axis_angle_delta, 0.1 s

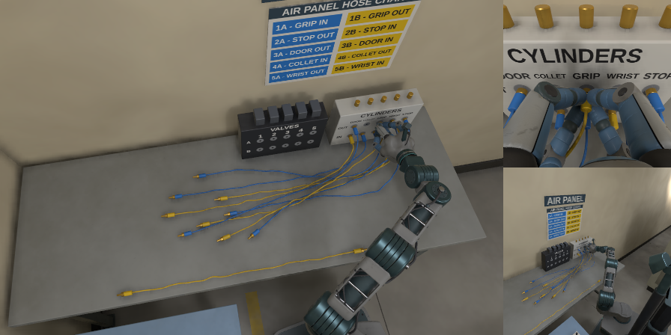R 697 -338 119, 90 -15 -41, -40 -65 -65, 8, tips 0 -14 157, 12 0 157, 0 13 157, -15 0 156. Base. Camera 176 332 1226, 43 -16 -89, -33 -94 1

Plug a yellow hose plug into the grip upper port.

position: 0.5 0.0 0.0; rotation: -0.09 0.99 0.12 0.1; gripper: 0.0; thumb: 0.0 2.2 -1.3; index: -2.9 0.0 -2.1; middle: 0.0 -3.0 -2.1; ring: 2.9 0.0 -1.9
base: 0.0 0.0 0.0
